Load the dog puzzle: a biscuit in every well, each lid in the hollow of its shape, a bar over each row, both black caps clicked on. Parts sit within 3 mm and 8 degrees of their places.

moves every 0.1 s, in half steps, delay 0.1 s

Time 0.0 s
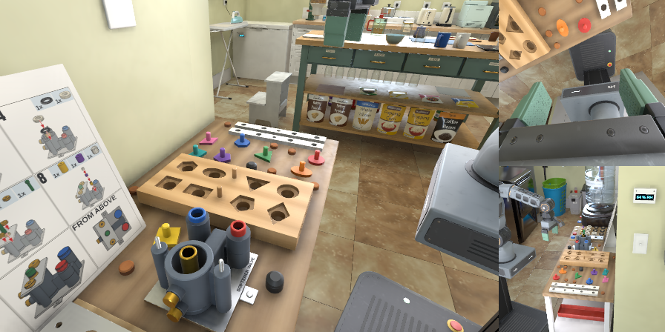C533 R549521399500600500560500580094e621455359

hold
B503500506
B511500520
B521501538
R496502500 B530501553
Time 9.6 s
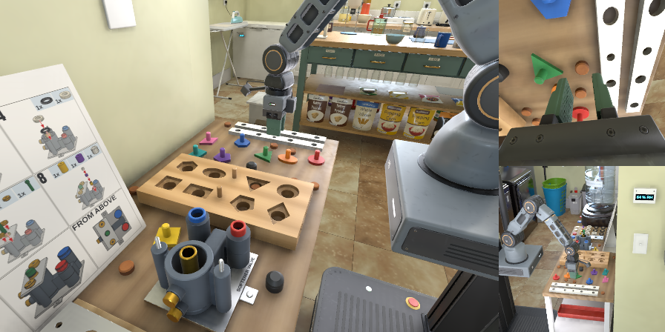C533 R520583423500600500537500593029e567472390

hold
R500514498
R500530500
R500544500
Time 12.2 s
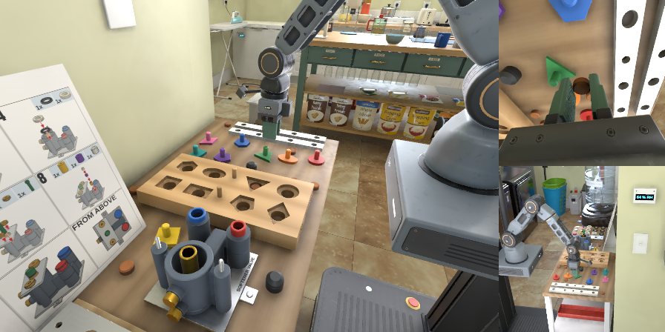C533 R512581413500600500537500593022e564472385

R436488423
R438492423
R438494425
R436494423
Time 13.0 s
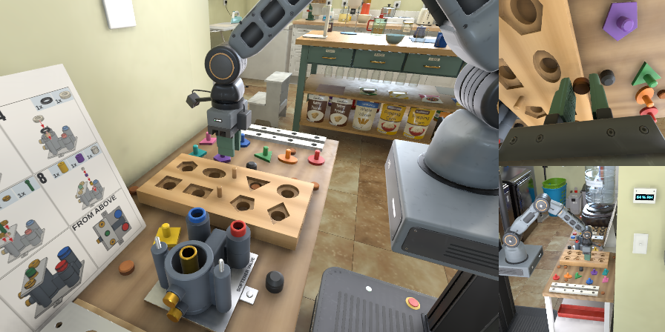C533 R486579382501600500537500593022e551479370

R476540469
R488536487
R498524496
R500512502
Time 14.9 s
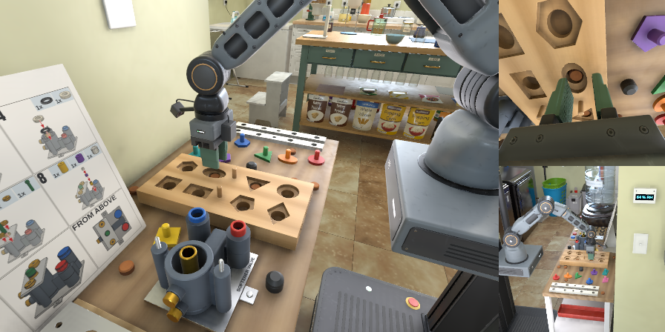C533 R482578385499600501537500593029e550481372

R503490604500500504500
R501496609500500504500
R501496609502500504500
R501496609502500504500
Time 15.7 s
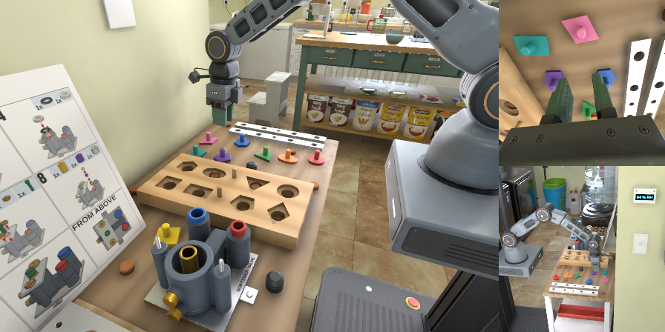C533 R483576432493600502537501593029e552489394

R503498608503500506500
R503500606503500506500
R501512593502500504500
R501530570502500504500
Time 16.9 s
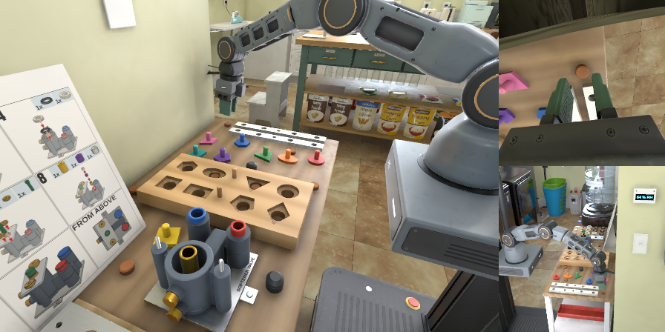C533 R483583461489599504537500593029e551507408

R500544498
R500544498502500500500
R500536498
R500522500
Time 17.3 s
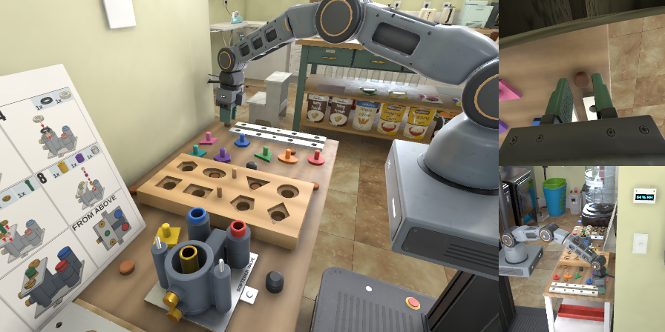C533 R483593460489599505537500593029e549512409

R500510500
R500504500
hold
hold
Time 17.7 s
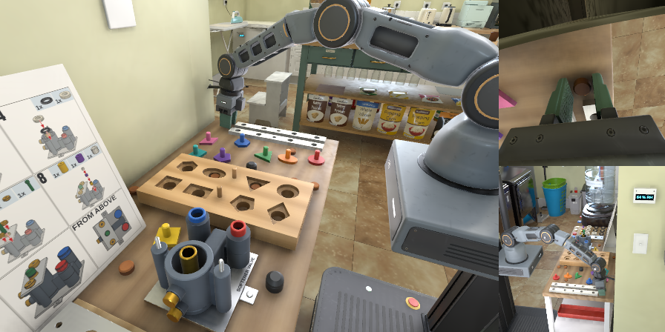C533 R483594460489599505537499593029e549512409

R500498500500500500497
hold
hold
hold
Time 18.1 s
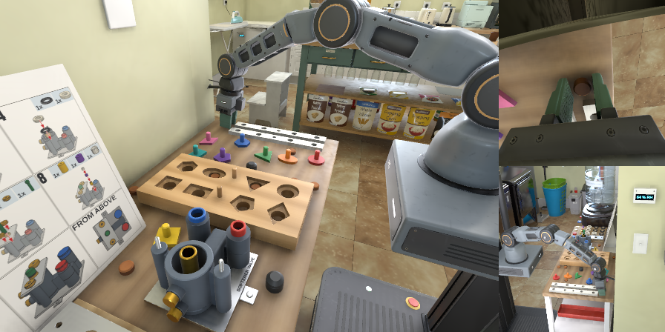C533 R483594460489599505537499593026e549512409

hold
R500500500500500500497
hold
R500500500500500500497
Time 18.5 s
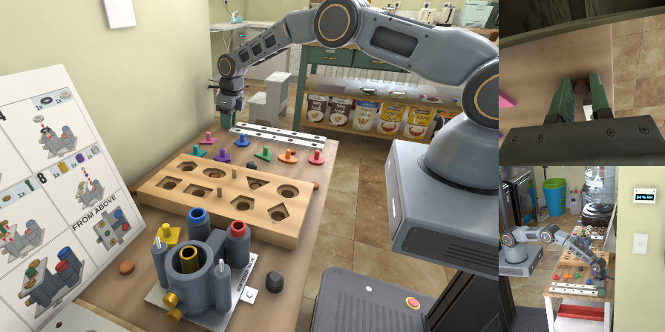C533 R483594460489599505537499593022e549512409

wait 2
R500498500500500500496
R500488500500500500509
R500472496
R495456476
R488448451
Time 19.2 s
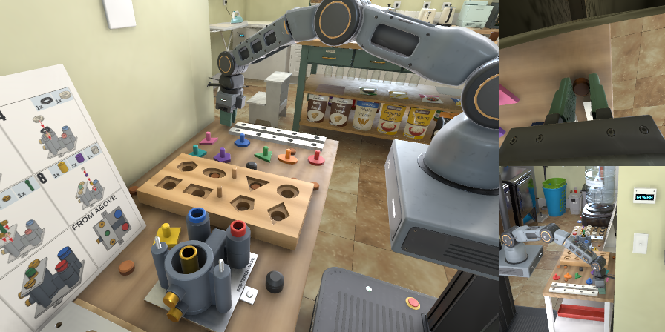C533 R482589458489599505538500593022e550508408

R480456424
R476474404
R475486396
R475488394
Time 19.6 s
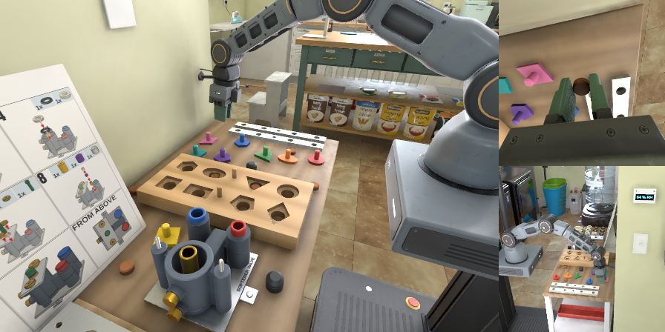C533 R478582442489599505538499593022e549496397

R475488394
R475490394
R475490396
R475488396
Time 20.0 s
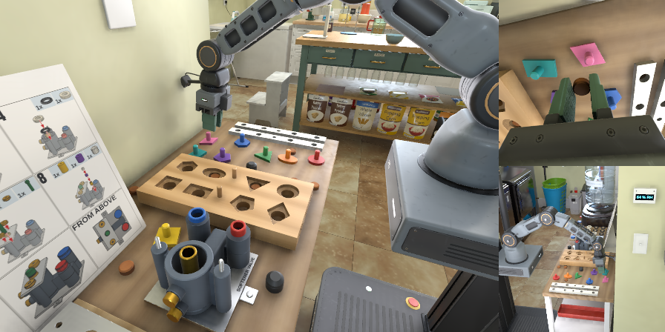C533 R473580419489599505538499593022e547490386

R477490396
R475490396
R475496398
R476502404
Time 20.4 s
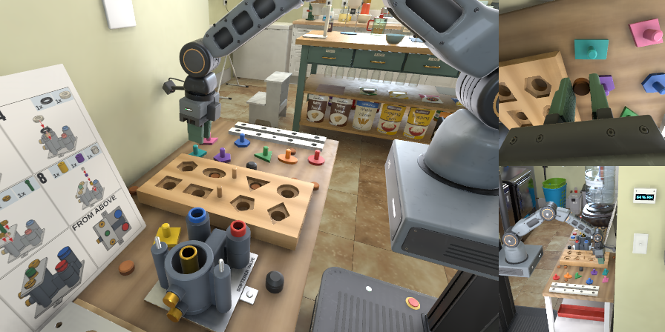C533 R467578394489599505538499593022e545488375

R483522430
R490538455
R495538478
R499526494
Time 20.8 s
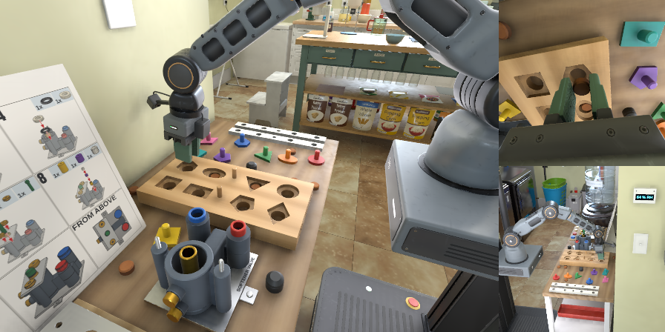C533 R464584382489599505538499593022e542492370

R500512500
R500504502
hold
hold
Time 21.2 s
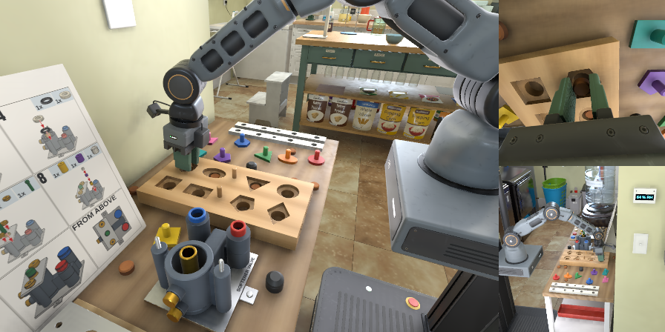C533 R465586383489599505538499593022e541493371

hold
hold
R500500500500500500510
R500500500500500500507
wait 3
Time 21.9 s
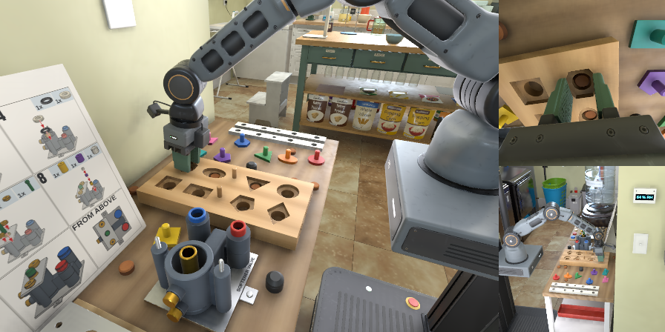C533 R465586383489599505538499593032e541493371

hold
R500494500
R498482500500500502500
R487468494501500506500
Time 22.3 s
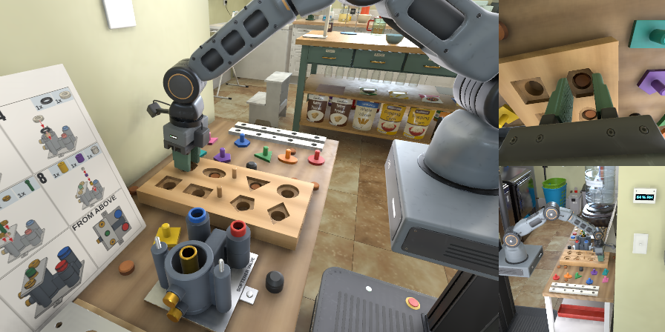C533 R464584383489599505538499593029e542492370

R468456484503500508500
R446460472505500509500
R431474462505500511500
R422488457503500512500
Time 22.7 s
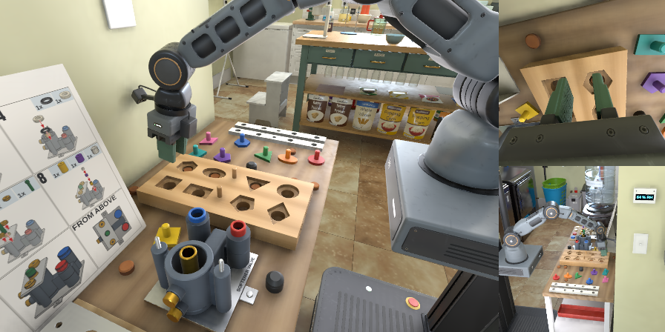C533 R454576377482598508538499593029e540494367

R418496454503500512500
R427510461503500512500
R448528472503500512500
R468534484503500510500
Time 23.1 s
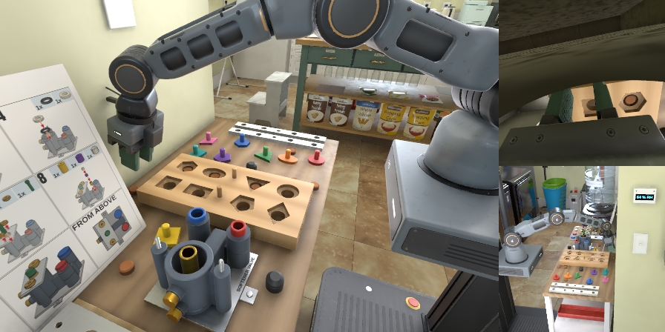C533 R439578369474596511538500593029e533508363

R485528494
R496518499
R500508502
hold
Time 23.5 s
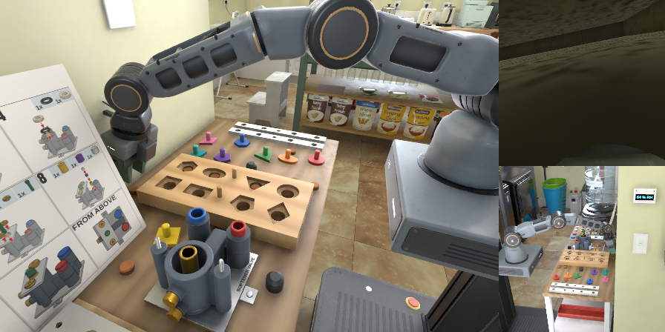C533 R437582368472595512538500593029e532512362

hold
hold
R500514500
R500530500
R500544500
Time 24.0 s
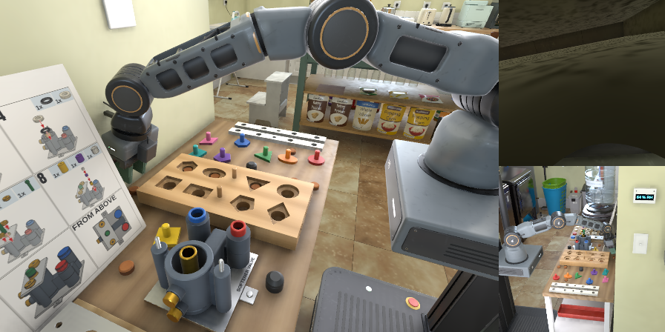C533 R437584368472595511538500593029e532514362

R502546500
R502536500
R500524500
R500510500
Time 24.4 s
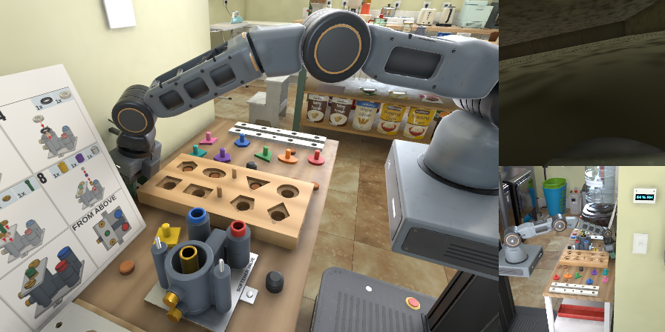C533 R437593368472595512538500593029e531518362

hold
hold
hold
R500500500500500500497
R500500500500500500496
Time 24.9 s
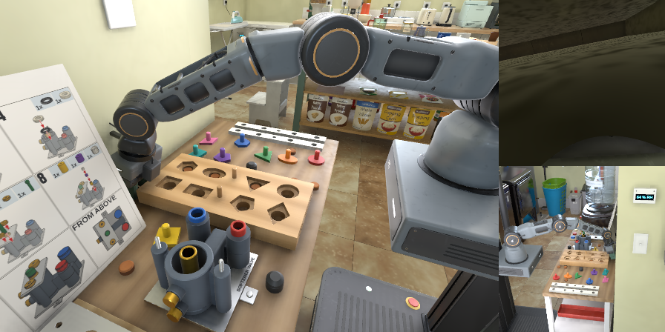C533 R437594368472595512538500593029e531519362

hold
R500500500500500500497
hold
R500500500500500500497
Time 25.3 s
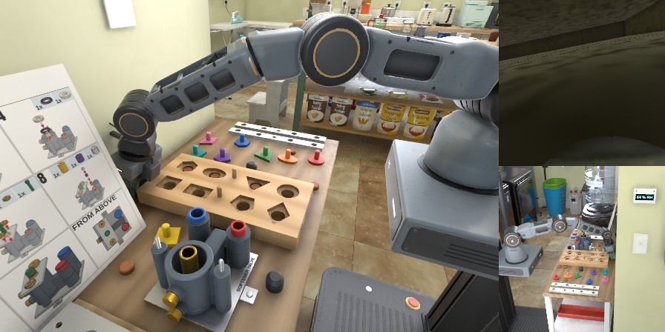C533 R437594368472595512538500593022e531519362

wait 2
R500498500500500500496
R500490500500500500509
R502478500
R508458499
R518442498
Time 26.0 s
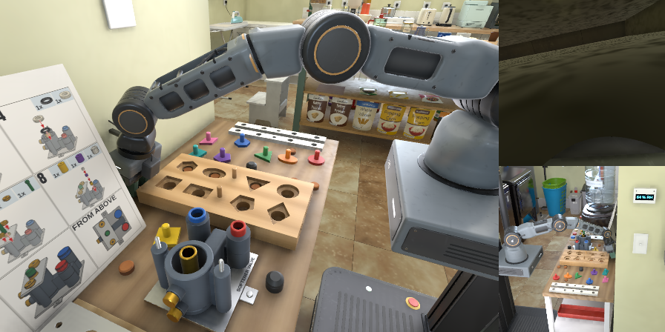C533 R438589368472595512538500593022e532514362

R540440495
R562452494
R576470493500498500500
R576488493
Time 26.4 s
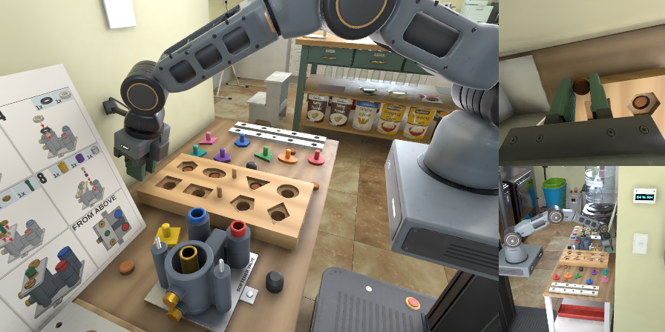C533 R447579367471595512538500593022e540494361

R556514493
R534530496
R514532498
R504522500
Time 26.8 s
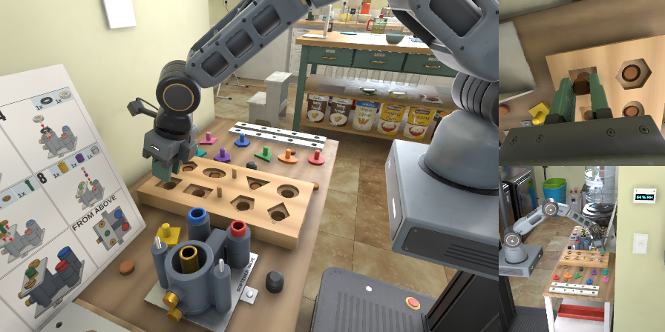C533 R458583366471595511537500593022e543489361

R502512500
hold
hold
hold
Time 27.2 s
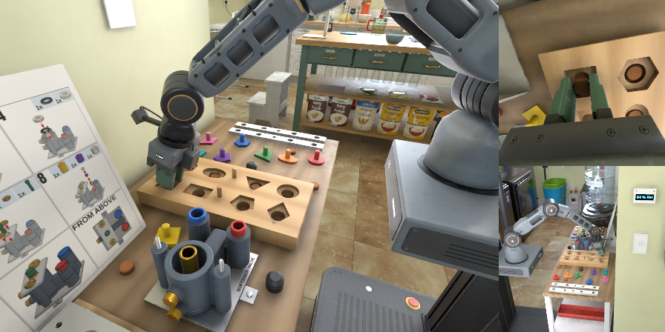C533 R458585366471595511537500593022e542490361

hold
R498498502500500500510
R498498502500500500507
R500500500
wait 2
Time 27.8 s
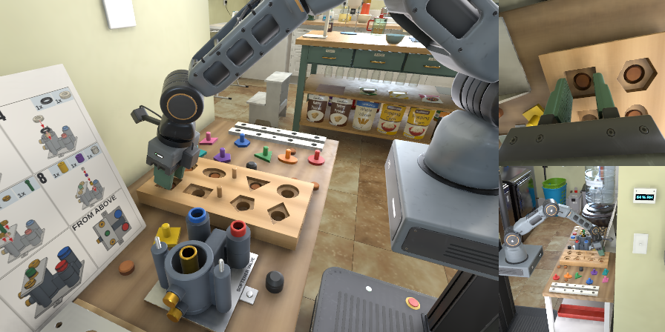C533 R458585366471595511537500593032e542490361

R500488498500502498500
R501474492498504498500
R502460468498510496500
R505458441495514495500
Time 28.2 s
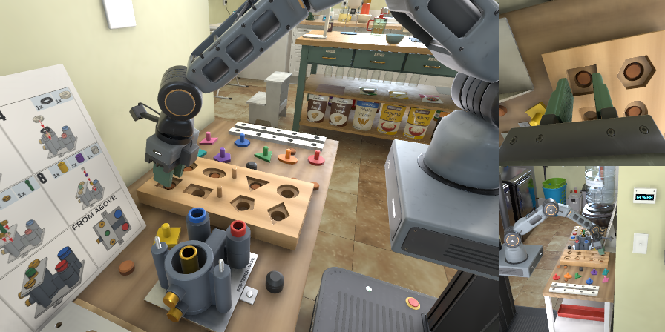C533 R458580363473596511541501591029e543488359

R502472415493516493500
R498486400493518491500
R493496392495518489500
R487498393495518489500
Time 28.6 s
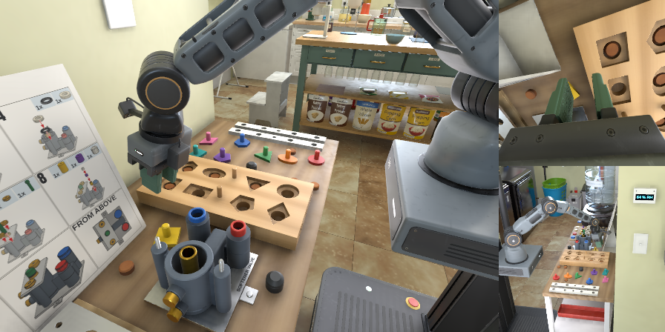C533 R458575345480597510551502586029e543491350

R481500396493520491500
R476506400493520491500
R478522420495516491500
R485538445495512493500
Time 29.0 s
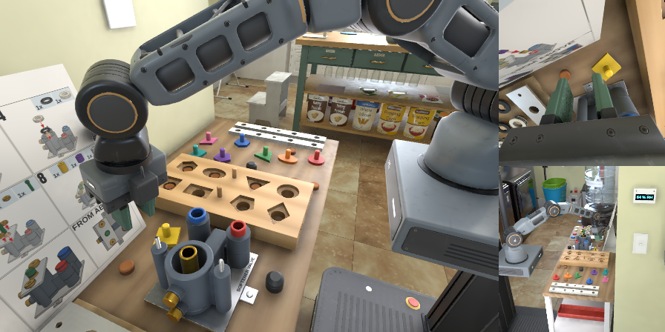C533 R454576323489599508563501578029e537507341

R493536473498508496500
R497526492498504498500
R498514500
hold
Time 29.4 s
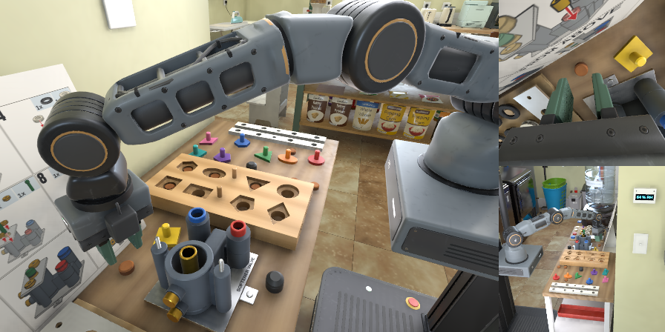C533 R453583318492599507567500575029e535515339

hold
hold
hold
R500514500
R498528500
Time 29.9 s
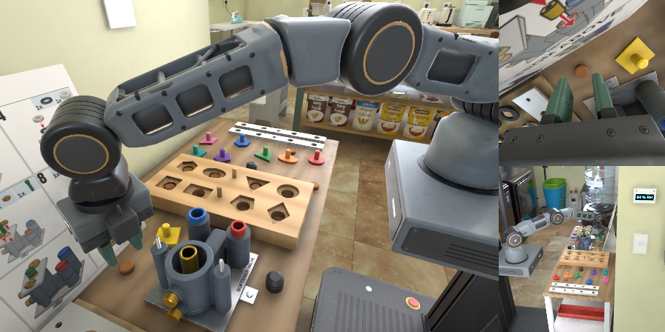C533 R452583318492599506567500575029e535515339

R498540498
R500544498
R500536500
R500522500
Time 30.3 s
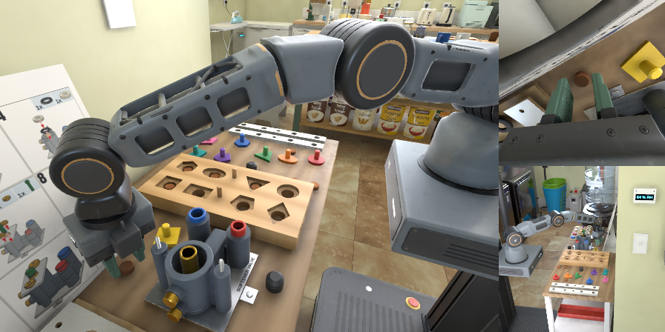C533 R452592318492599507567500575029e534521339

R500510500
hold
hold
hold
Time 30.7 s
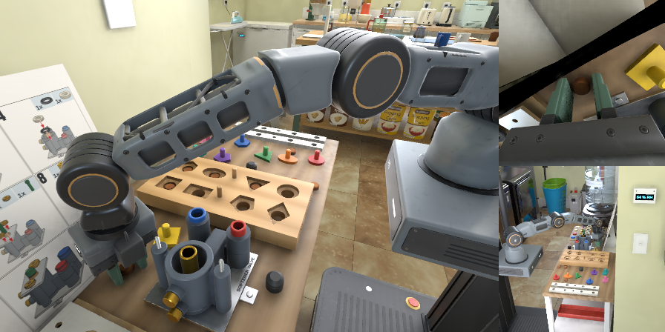C533 R452594318492599507567500575029e534522339

hold
R500498500502500500497
R500498500502500500496
R500500500
hold
R500500502500500500497
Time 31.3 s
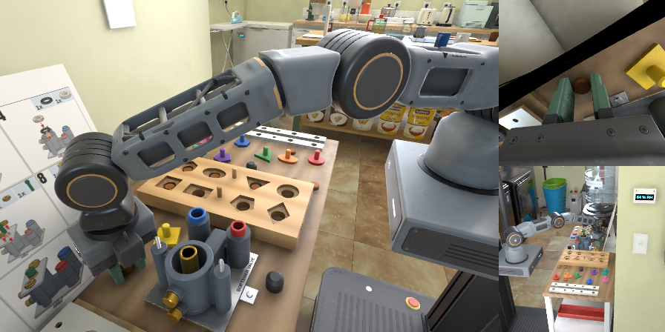C533 R452594318492599507567500575025e534522338

hold
R500500500500500500497
hold
R500498500
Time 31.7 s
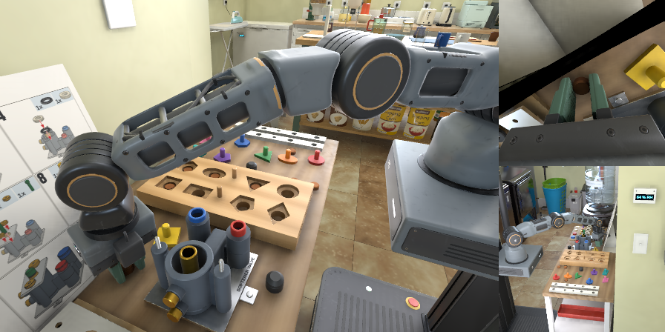C533 R452594318492599507567500575022e534522338

R500488500500500500496
R500476504500500500509
R508458515
R518446534
